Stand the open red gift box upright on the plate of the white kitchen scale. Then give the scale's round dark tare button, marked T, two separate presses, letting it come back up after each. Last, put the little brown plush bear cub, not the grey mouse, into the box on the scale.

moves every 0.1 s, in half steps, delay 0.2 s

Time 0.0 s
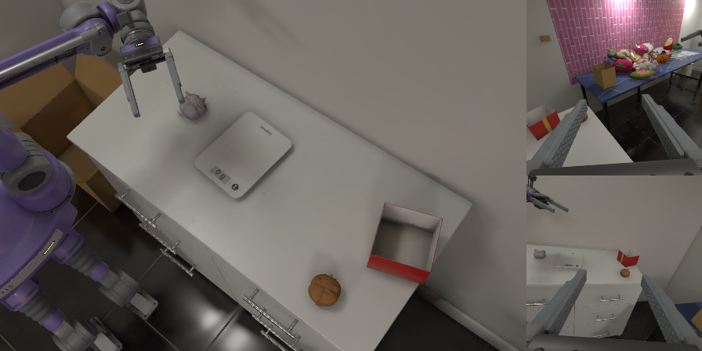C562 R379706277580522556559489420080e278680332 L430708397530518406405499469080e332681390

hold
L513506493500498500500
L533516481502496501500
L558526468504492502500
L575534459504488505500
L584538455504484505500
L589540453506480506497
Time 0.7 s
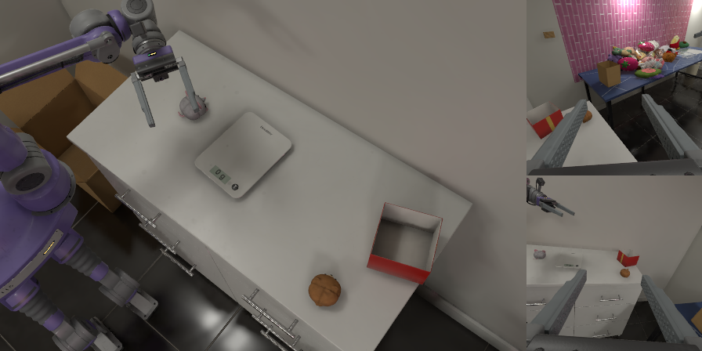C562 R379706277580522556559489420080e278680332 L442714391535521409407498464080e335681392

L590542451506478506500
L591542454509476505490
L591542454509476505500
L591542454508474507491
L590542456508474507500
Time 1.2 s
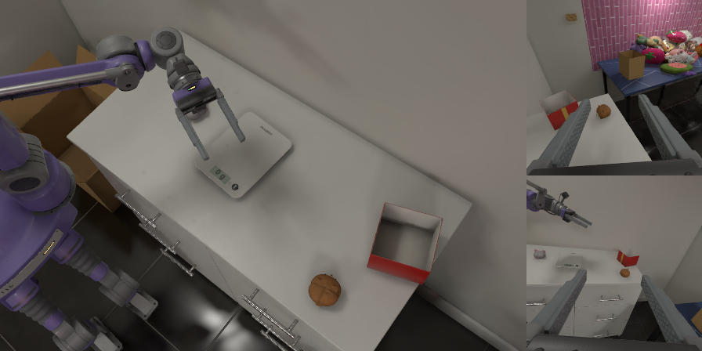C562 R379706277580522556559489420080e278680332 L469726376552529420417496445063e340682395

L590542456510472507492
L590544456510472507500
L590544456508472507495
L589544457508474507500
L589546457508474507500
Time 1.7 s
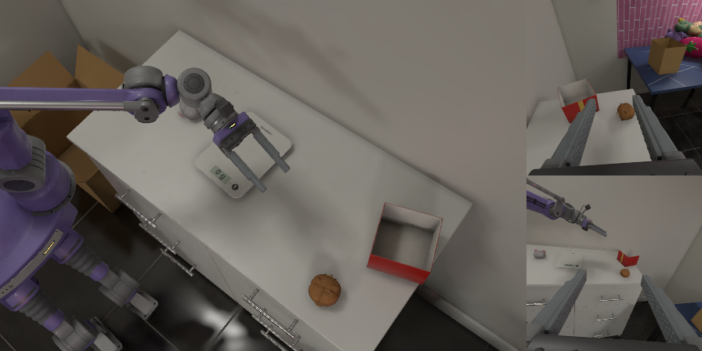C562 R379706277580522556559489420080e278680332 L493738364567539437433495426048e351684395

L589546457508474507500
L587546456508476507500
L587546456508478507500
L587546456509478505497
L585548457507480504500
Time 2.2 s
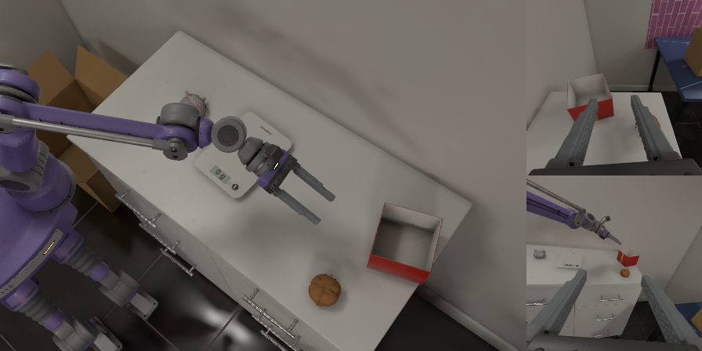C562 R379706277580522556559489420080e278680332 L515749353576546454449497414048e368692391

L585550457504482505500
L579550459503488504500
L573550462504492502500
L559546471
L543538480
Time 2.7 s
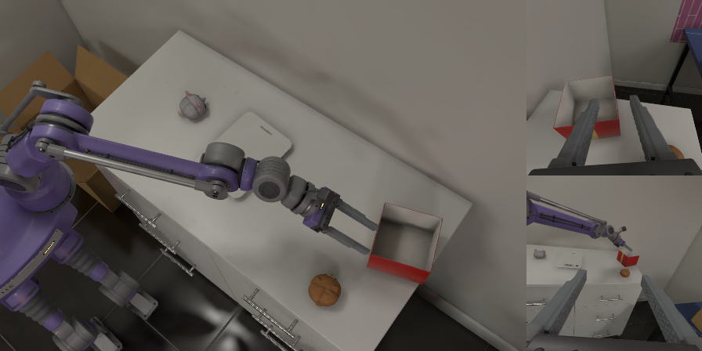C562 R379706277580522556559489420080e278680332 L539764341579551467461500408045e388709384

L525526488
hold
hold
hold
L500500500
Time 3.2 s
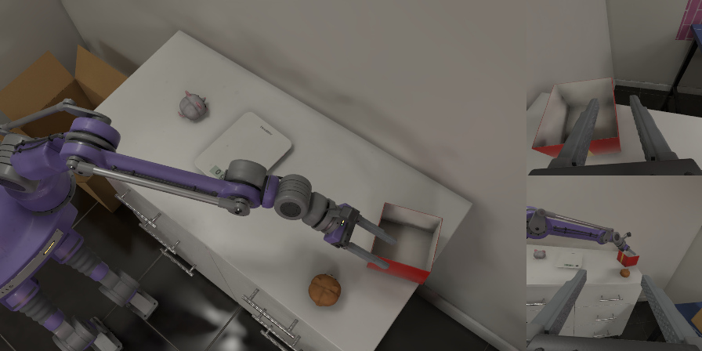C562 R379706277580522556559489420080e278680332 L543769339579551467462500408045e394717382

L503504499500498500500
L513518493500496500500
L524532490500492500500
L532544488500492500500
L534548487
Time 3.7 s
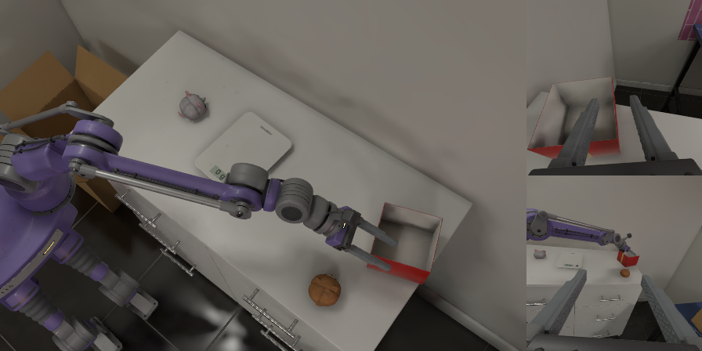C562 R379706277580522556559489420080e278680332 L546772338580551470465500406045e396721381

L529542488498498499500
L523534492
L515526492
L512518495
L506508497
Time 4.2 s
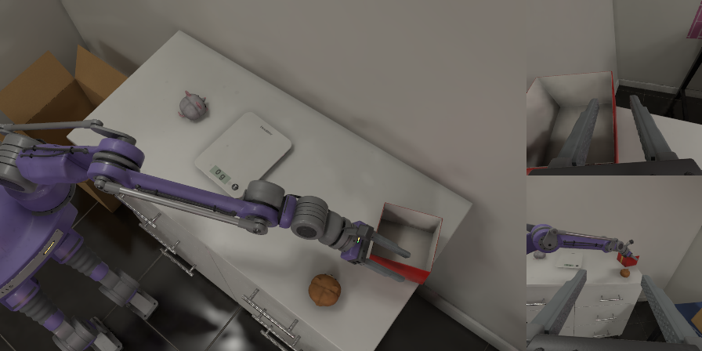C562 R379706277580522556559489420080e278680332 L553783335581551471467499406045e403734379

hold
hold
L500500500500500500460
L500500500500500500460
L500500500500500500460
L500500500500500500465
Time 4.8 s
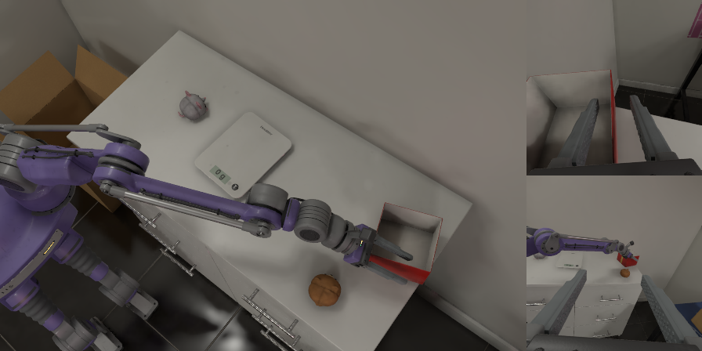C562 R379706277580522556559489420080e278680332 L554784335581551471467499406028e404736379

hold
hold
hold
hold
L494478506
L484454512500500500507
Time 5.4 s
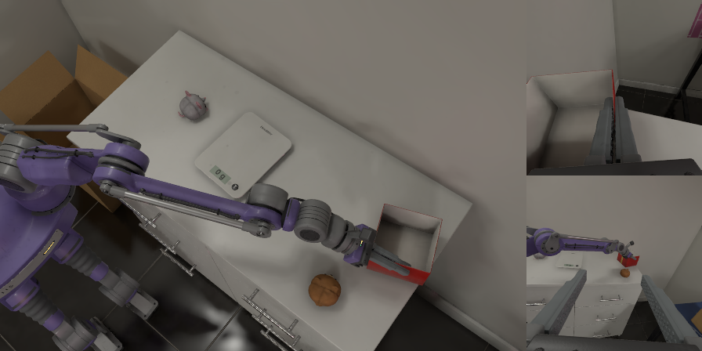C562 R379706277580522556559489420080e278680332 L554784335581551471467500406003e404736379

L465442527
L446442541503502499500
L433452552502506501500
L426464557500508500500
L420476559500510500500
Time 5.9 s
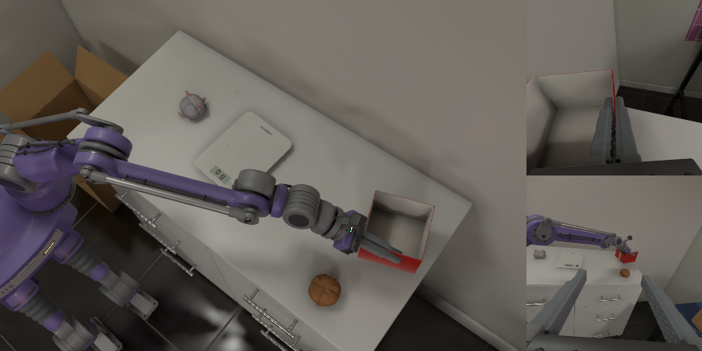C562 R379706277580522556559489420080e278680332 L545771342581551471466500406003e393715383

L419482561500510500500
L419486561502512501500
L419490561502514501500
L419494561499514502500
L417496560499514502500
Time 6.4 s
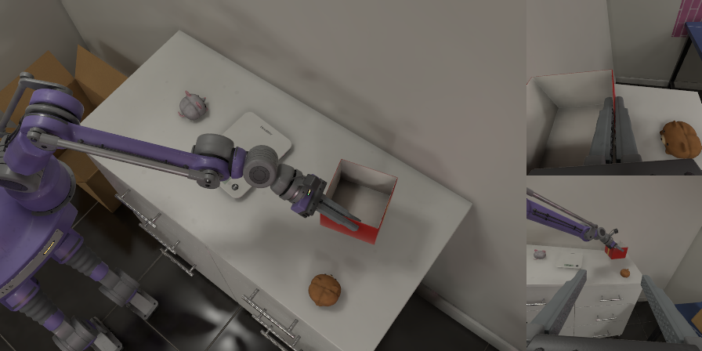C562 R379706277580522556559489420080e278680332 L523766358578550463457501410003e376697391

L417496560502514501500
L417498560502514501500
L419500561500514500500
L419502561500514500500
L419502561502514501500
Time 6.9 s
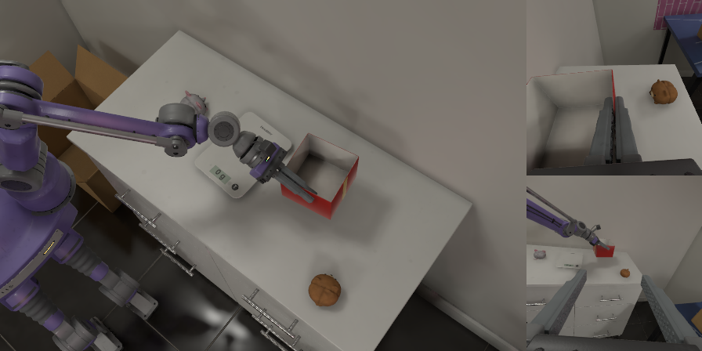C562 R379706277580522556559489420080e278680332 L500765374572551453445500416003e362688396

L419502561502514501500
L418506562500512500500
L418508562500510500500
L418510562502510501500
L421514562501508503500
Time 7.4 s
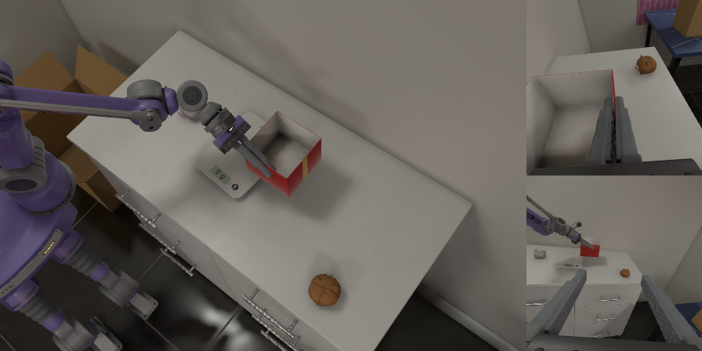C562 R379706277580522556559489420080e278680332 L477765391566550445436501423003e351684398

L427522558
L436526551502502501500
L455532537
L474532522
L490520510
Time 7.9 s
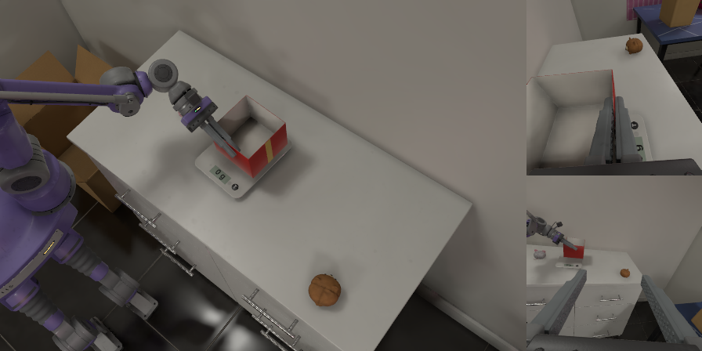C562 R379706277580522556559489420080e278680332 L457771406564551442432501427003e348683399

hold
L500502500
hold
hold
L502504501
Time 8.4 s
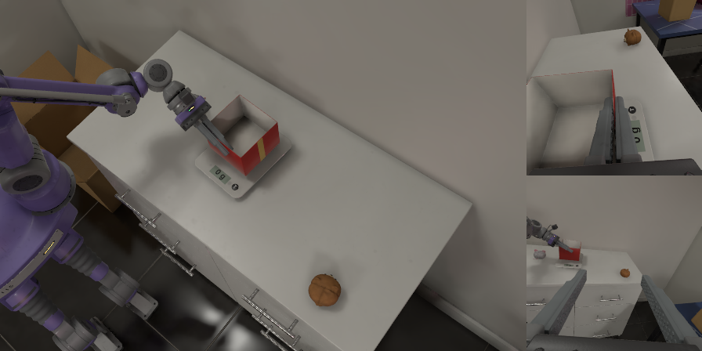C562 R379706277580522556559489420080e278680332 L455774408563551442432501427003e349683400

L504510502
L504514502
L504518502
L504518502
L502516501500500500533
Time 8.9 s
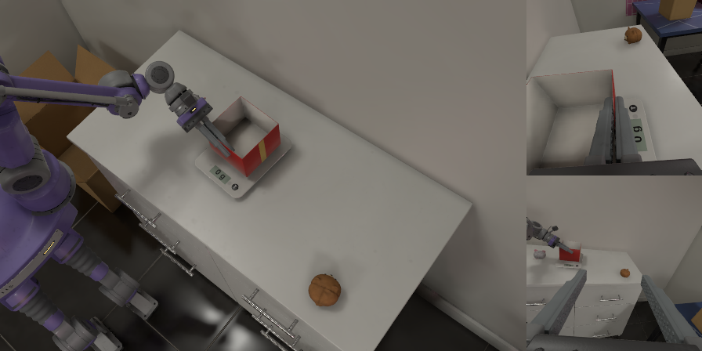C562 R379706277580522556559489420080e278680332 L456778408563551442432501427003e352684402

L500510500
hold
hold
hold
hold
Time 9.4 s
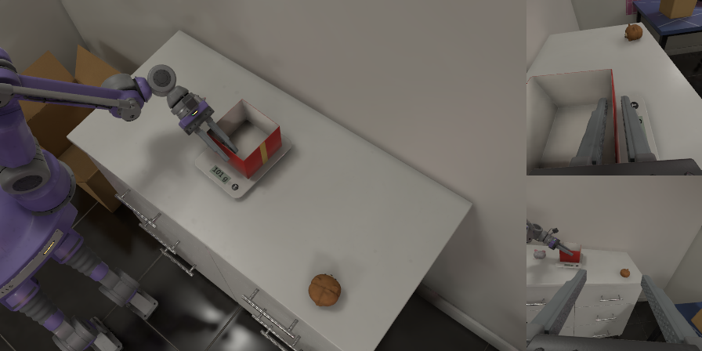C562 R379706277580522556559489420080e278680332 L456780409563551442432501427034e354685403

hold
hold
L493478510
L482454517
L472432521499496502500
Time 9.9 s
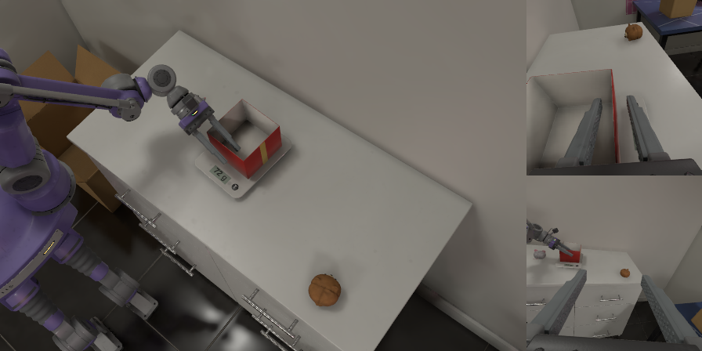C562 R379706277580522556559489420080e278680332 L455778409563551442432500427036e353684402

L471420520501492503484
L477432504504484509500
L487456482507474513464
L499496461508468514500
L509530450508466515500
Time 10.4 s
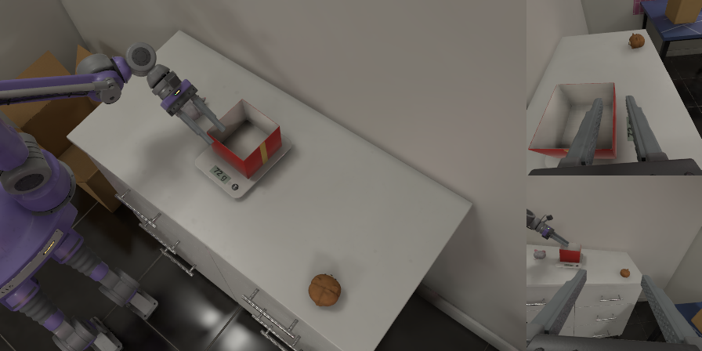C562 R379706277580522556559489420080e278680332 L449761410567558454444498417012e332681390

L516548450508468515500
L517556452508468514500
L518568459508468514500
L517580468507472513500
L518580480502482508500
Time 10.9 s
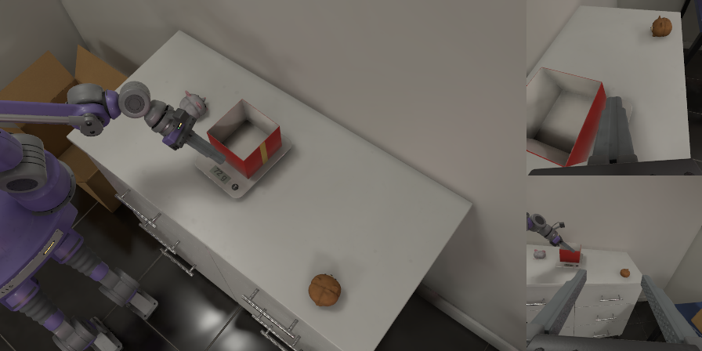C562 R379706277580522556559489420080e278680332 L453774398568570477469499405000e324681391

L515572490500492504500
L509554496501498503500
L504534497
L501516498
hold
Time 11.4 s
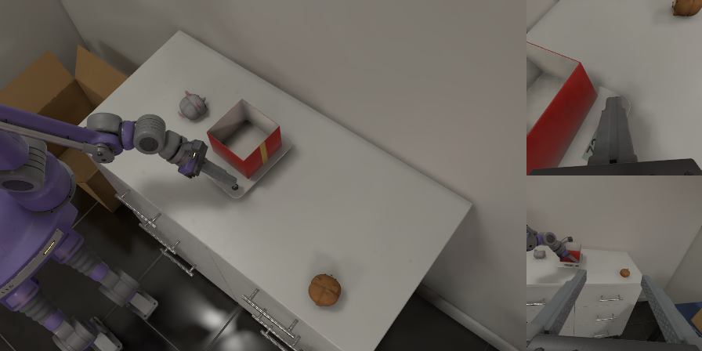C562 R379706277580522556559489420080e278680332 L456791395567572484477500403000e340682394

hold
L500500500
L500502500
L500506500
L500508500
L500510500
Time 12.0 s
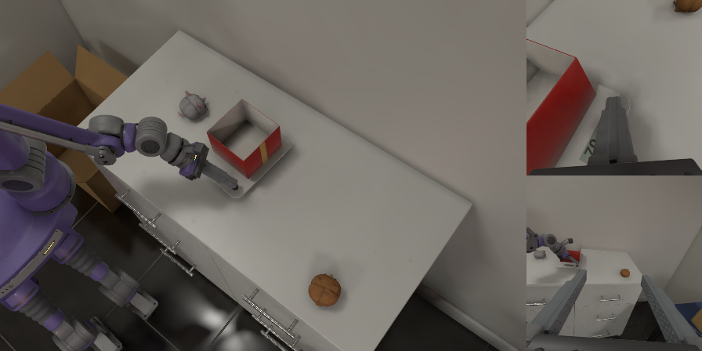C562 R379706277580522556559489420080e278680332 L456792395567573484477500403000e341682394

L500510500
L500510500
L501510498
L501508498
L500508500
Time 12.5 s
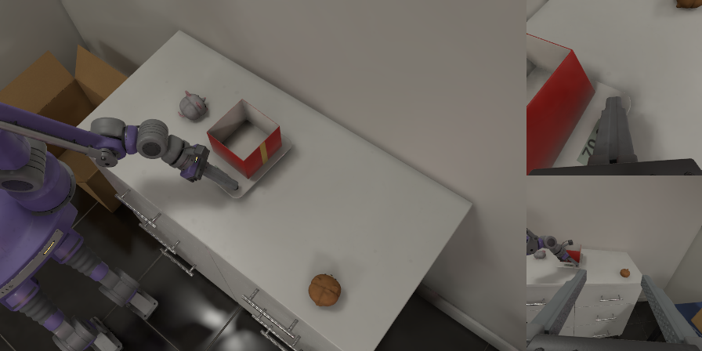C562 R379706277580522556559489420080e278680332 L456795395567573484477500403000e344682394

L500510500
L500510500
L500500500
hold
hold
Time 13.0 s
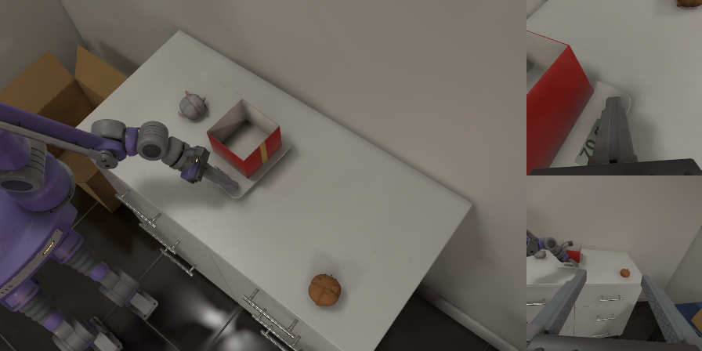C562 R379706277580522556559489420080e278680332 L456795395567572484477500403000e345683394

hold
hold
hold
L500494500
L500486500
L500488500
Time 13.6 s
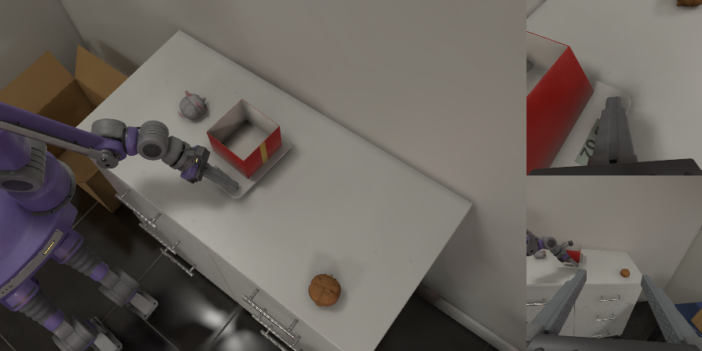C562 R379706277580522556559489420080e278680332 L456795395567573484477500403000e344682394

L500494500
hold
L502504501
L500510500
L500514500
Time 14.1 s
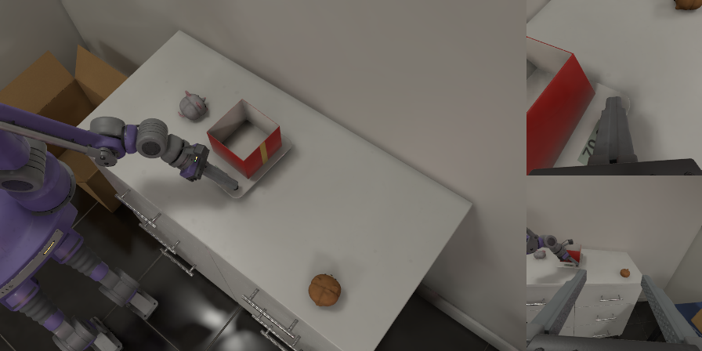C562 R379706277580522556559489420080e278680332 L456793395567573484477500403000e343682394

L500514500
L500510500
hold
L500504500
L500494500
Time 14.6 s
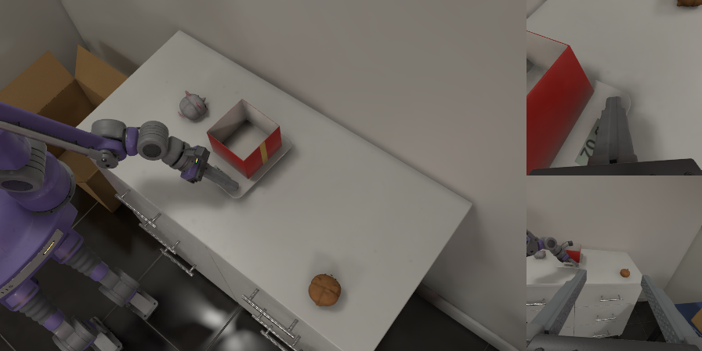C562 R379706277580522556559489420080e278680332 L456796395567572484477500403000e345683394

L500484500
L500486500
hold
hold
hold
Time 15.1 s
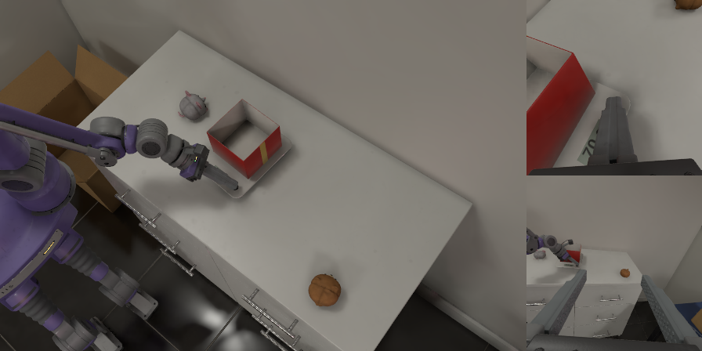C562 R379706277580522556559489420080e278680332 L456793395567573484477500403000e342682394

L497476496
L499452490
L509438471499504497500
L528436449499508497510
L544446433497512496509
L554460422497516494540
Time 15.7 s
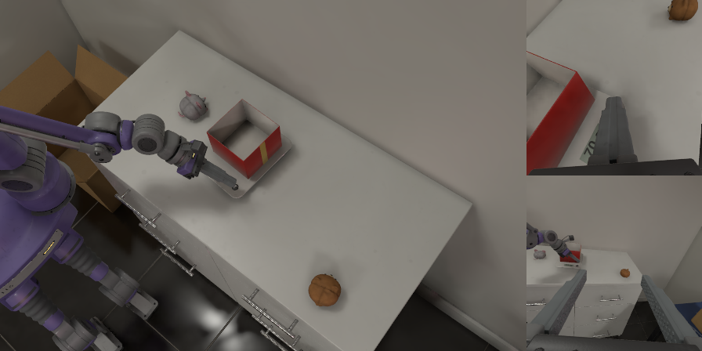C562 R379706277580522556559489420080e278680332 L458783390567572483475500403000e333681393

L561472417497518494540
L562480415497518494540
L562488415497520494540
L565492415497520494540
L565494415497520494538
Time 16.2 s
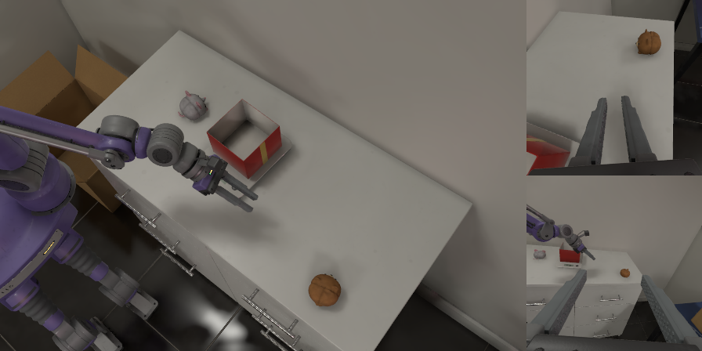C562 R379706277580522556559489420080e278680332 L475774366566568469459499409043e344682393

L564496416497520494500
L563500418497518494500
L563506418497516494500
L559514425498514495500
L555522437497510496500
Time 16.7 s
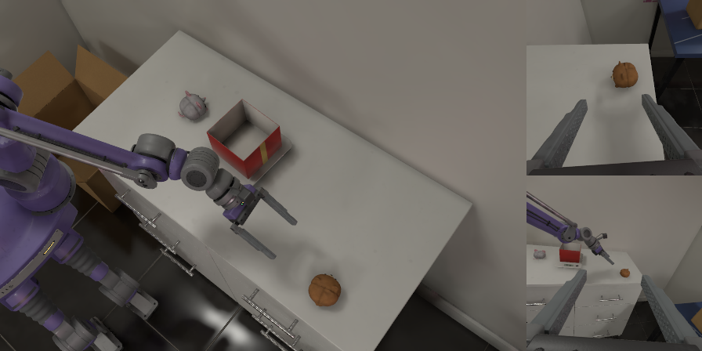C562 R379706277580522556559489420080e278680332 L493773343564564456444500417080e362689388

L541526454499506497500
L527526471
L512516486
hold
hold
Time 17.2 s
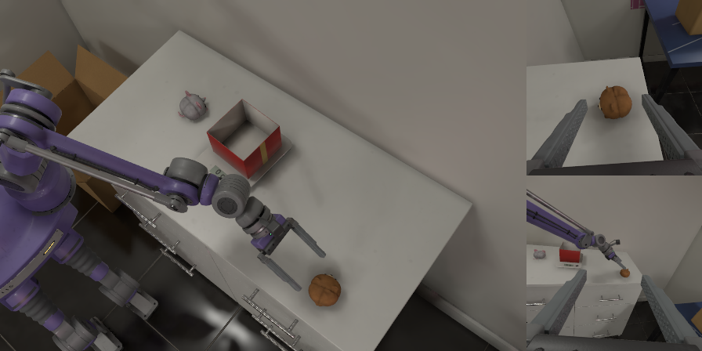C562 R379706277580522556559489420080e278680332 L502779332562562453439500420080e373696384

L499500502
hold
hold
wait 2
L507516495
L516536488497500501500
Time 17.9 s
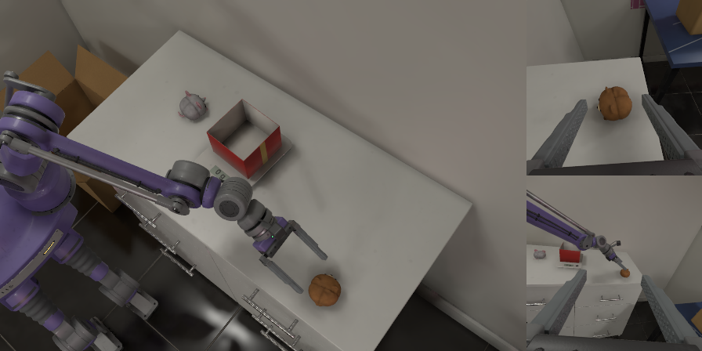C562 R379706277580522556559489420080e278680332 L503780332562562453440501420080e373696384

L520550484
L521554482500502500500
L520550484
L518542484
L515532485
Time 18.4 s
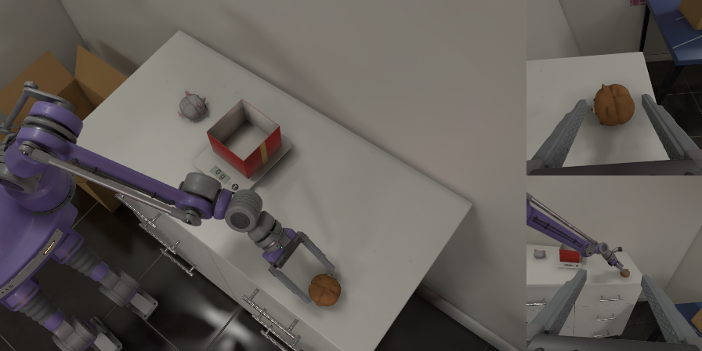C562 R379706277580522556559489420080e278680332 L508793328562562452439500421080e382704381

L513524489
L512518491
L511514492
L506510497
hold
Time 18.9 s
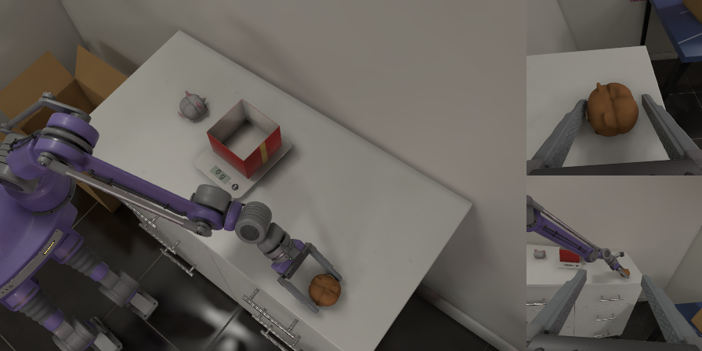C562 R379706277580522556559489420080e278680332 L511798325562562452439500421080e387709379

L500500500
L500498500500500500462
hold
hold
hold
hold
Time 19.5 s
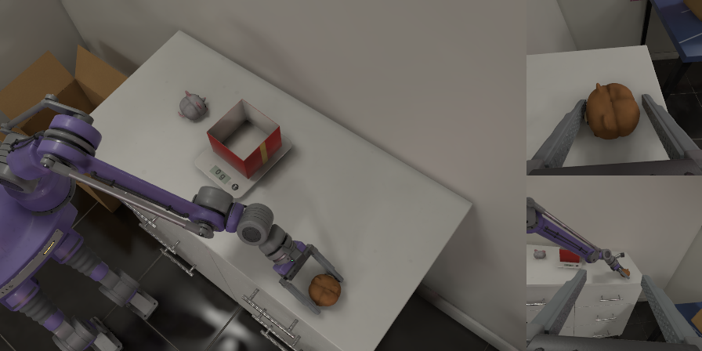C562 R379706277580522556559489420080e278680332 L511799325562562452439500421061e387710379

hold
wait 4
L501500498
hold
hold
hold
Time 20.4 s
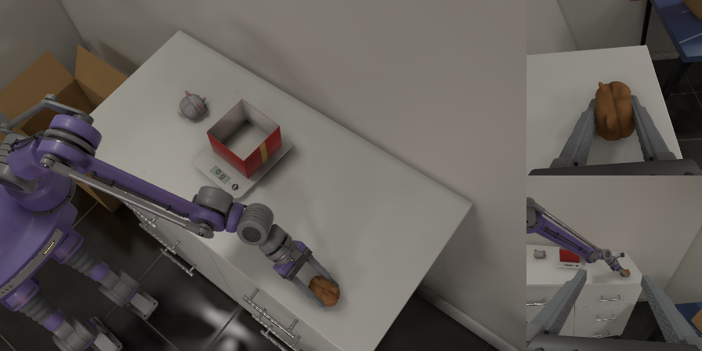C562 R379706277580522556559489420080e278680332 L511799325562562452439500421043e387710379

L496476503
L493448508
L488426518
L483414527501500503500
L475412541503500504500
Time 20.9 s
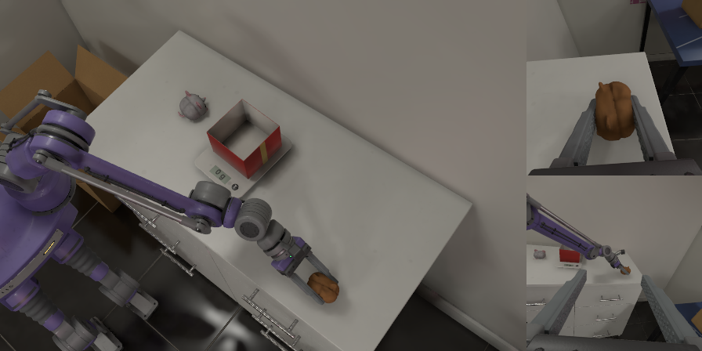C562 R379706277580522556559489420080e278680332 L510786328562562452439500421043e383704381

L469418554506502506500
L464434569507502508500
L461450579508502511500
L458468589508502511500
L457480592510502510500
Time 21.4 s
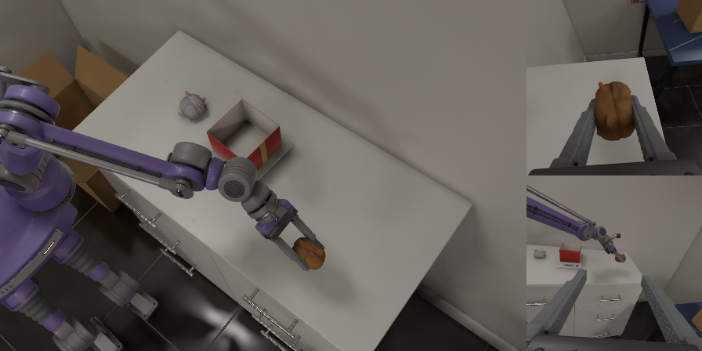C562 R379706277580522556559489420080e278680332 L500768345556570455438500422043e369693388

L456488597511504513500
L456490597511504513500
L456492597511502513500
L455492596511502513500
L455492599511502513500
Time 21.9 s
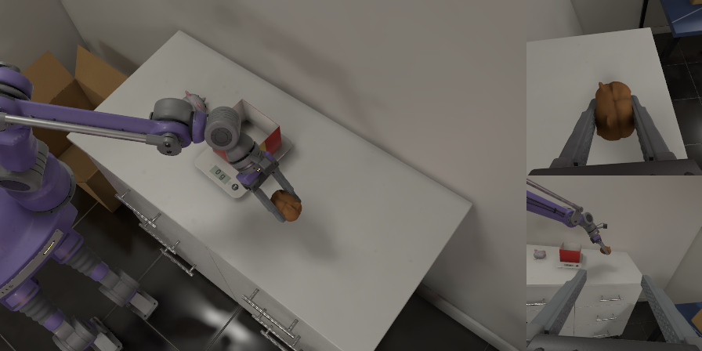C562 R379706277580522556559489420080e278680332 L488765372546580461436500423043e359687394

L455494599511502513500
L456494597511504513500
L456494597511504513500
L455496599509502512500
L456498597508502511500
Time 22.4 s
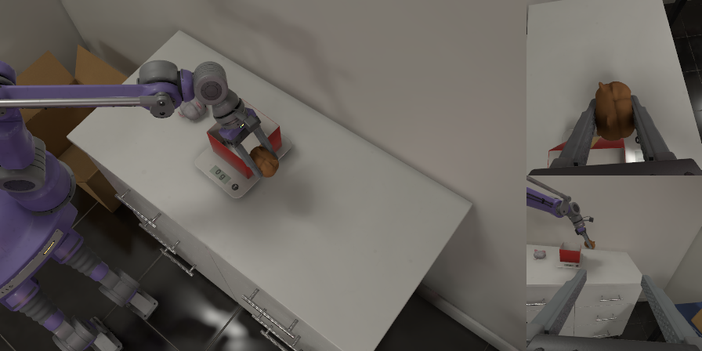C562 R379706277580522556559489420080e278680332 L477763396537587468434500425043e354685397

L457504591507502508500
L463512580506500506500
L473522558504500505500
L485528535
L494520515
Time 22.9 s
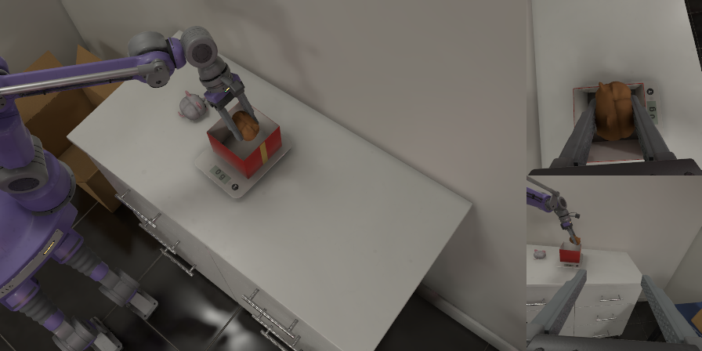C562 R379706277580522556559489420080e278680332 L466766419530591472433500426043e353684399

hold
L500500500
L500500500
L500504500
L504526497
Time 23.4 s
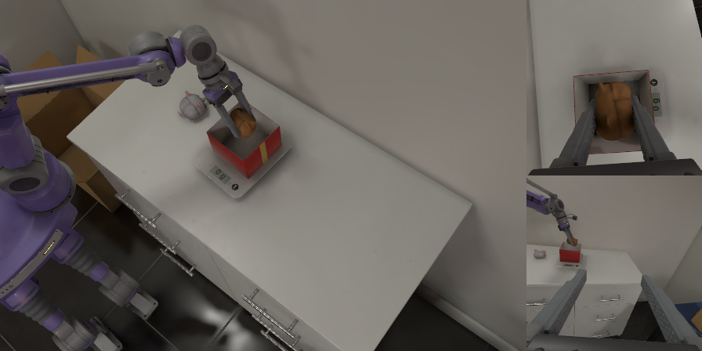C562 R379706277580522556559489420080e278680332 L465768421530591472433500426043e354685400

L507550495
L508574493
L508588493502502501500
L508580493
L507562495
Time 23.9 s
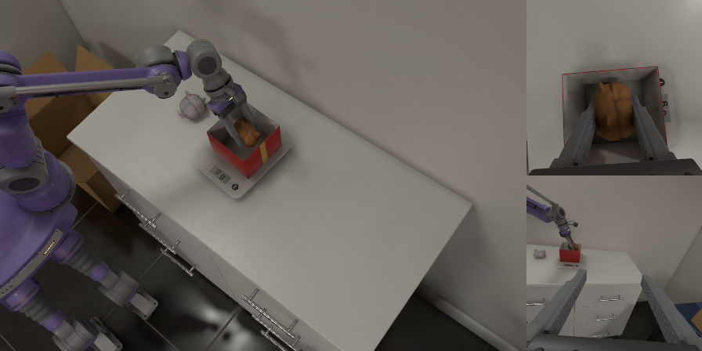C562 R379706277580522556559489420080e278680332 L467783419530592473432500426043e360687402

L504544497
L502530496500500500537
L501514498
hold
L500500500
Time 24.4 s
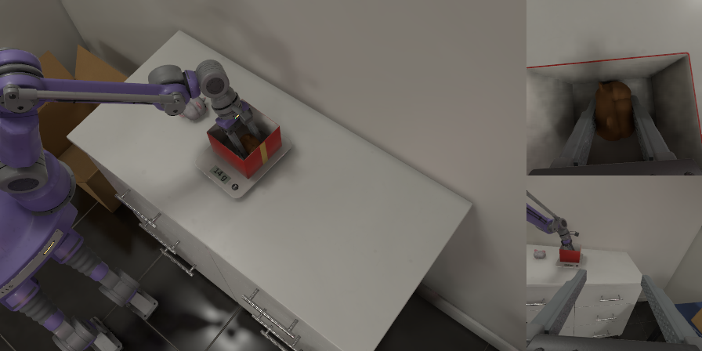C562 R379706277580522556559489420080e278680332 L468794418529592473432500427059e365690403

hold
hold
hold
hold
L496474503
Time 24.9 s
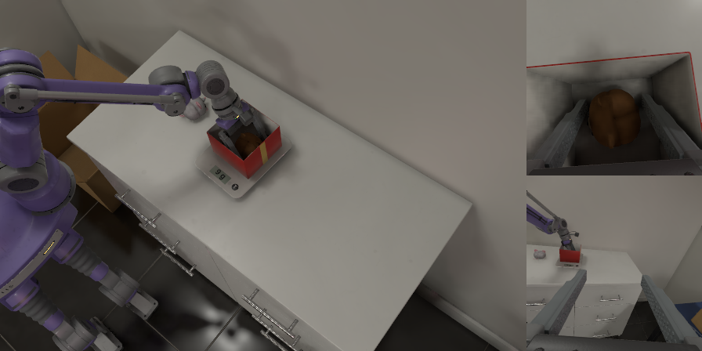C562 R379706277580522556559489420080e278680332 L468794418529592473432500427080e366690403

L493446505
L485422506
L481406506499500497500
L475402504493500492500
L472406501487500486500
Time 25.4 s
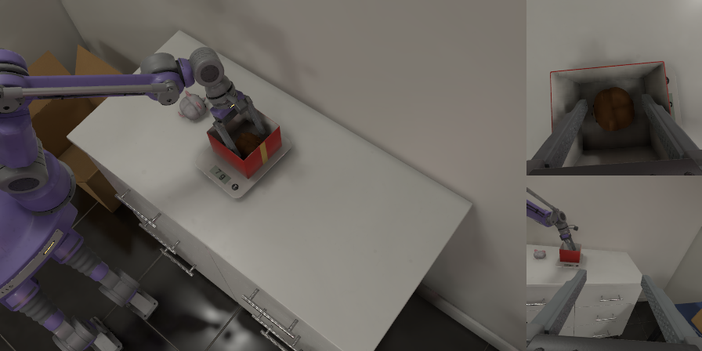C562 R379706277580522556559489420080e278680332 L465778420530591473432500427080e357686401

L473420499481500481500
L474436497478500474500
L472446496476500473500
L469450494477500476500
L465460493483500482500
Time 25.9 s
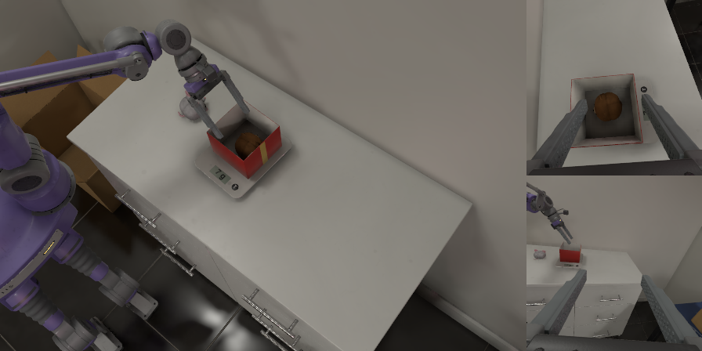C562 R379706277580522556559489420080e278680332 L457756419548576456432500426080e342682396

L466470495490500490500
L480484498
L496496500498500499500
L501500498
hold
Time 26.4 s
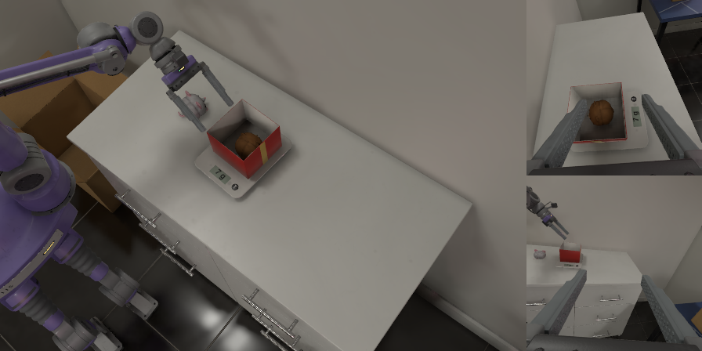C562 R379706277580522556559489420080e278680332 L451751418553569451432500426080e335681392

hold
hold
hold
hold
hold
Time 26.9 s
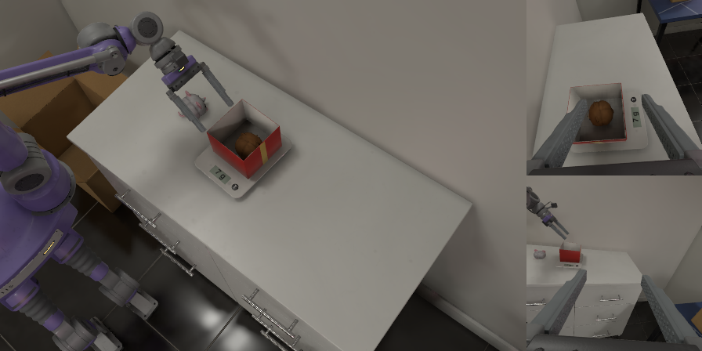C562 R379706277580522556559489420080e278680332 L451751418553569451432500426080e335681392

hold
hold
hold
